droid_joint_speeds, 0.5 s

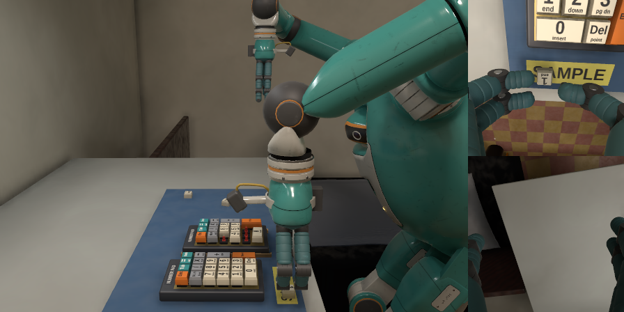R joints 125 69 -67 119 116 -98 -8, 392 -133 221, 0 0 -100, 0 100 0, 126, tips 0 -75 146, 12 74 147, -12 74 147. L joints 73 125 -76 114 -72 60 -79, 325 538 37, -1 1 -100, 9 -100 -1, 21, tips 0 20 130, 12 -19 131, -12 -18 131. Torso joints 403. Camera 337 1071 349, 11 -96 -25, -99 -12 -1

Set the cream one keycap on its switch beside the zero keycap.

[0.00, 0.00, 0.00, 0.00, 0.00, 0.00, 0.00, 0.00, 0.000, 0.000, 0.000, 0.000, 0.000, 0.000, 0.000, 0.000, 0.000, -0.03, -0.03, -0.03, -0.02, -0.01, -0.05, 0.00, 0.83, 0.000, 0.000, 0.000, 0.000, 0.000, 0.000, 0.000, 0.000, 0.000, 0.000]
